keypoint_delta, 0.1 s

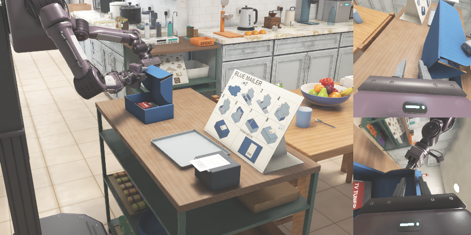R -159 492 1792, 41 11 91, 12 -99 6, 34. L -92 542 1867, 51 62 -60, -76 0 -65, 33. Base. Camera 1545, 0 38 93, 100 1 0

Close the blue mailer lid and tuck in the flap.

R500503500492519494501530499 L494499496496500497503501503 B500500500
